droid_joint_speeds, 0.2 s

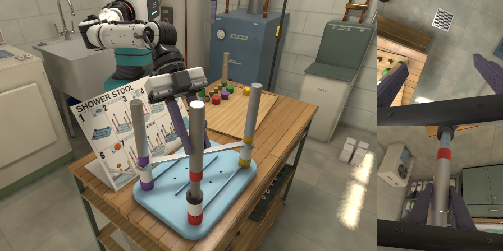R joints 93 82 -82 50 68 -60 25, 460 -853 288, 40 -52 -75, 80 60 1, 31. L joints -30 129 42 103 123 -86 36, 420 308 341, 0 0 -100, 0 100 0, 128. Torso joints 392. Base. Camera 504 -1269 618, -12 82 -55, 99 15 0

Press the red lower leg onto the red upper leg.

[-0.39, 0.08, -0.12, 0.12, 0.17, 0.38, 0.21, 1.00, 0.00, 0.00, 0.00, 0.00, 0.00, 0.00, 0.00, 0.00, 0.000, 0.000, 0.000, 0.00]
